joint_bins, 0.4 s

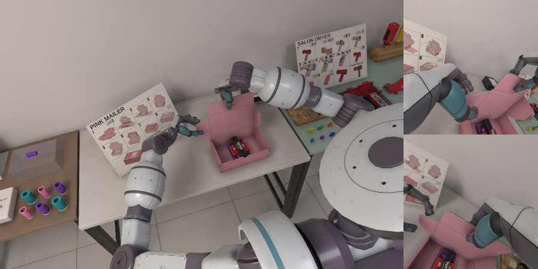R joints 84 21 -61 95 42 -95 58, 766 35 1124, -7 0 -100, 100 1 -7, 0, tips 22 47 153, 30 64 155, 6 65 154. L joints 47 49 -33 95 92 -40 33, 757 192 1048, -1 -87 -50, -100 1 1, 45, tips 21 -25 153, 30 -90 155, 6 -91 154. Torso joints 535. Base. Camera -107 327 2029, 63 -11 -77, -29 -95 -11

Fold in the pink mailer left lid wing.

128 128 128 128 128 128 128 0 128 128 128 128 128 128 128 128 128 128 128 128 128 128 128 128 98 128 128 128 128 128 128 128 128 128 128 128 128 128
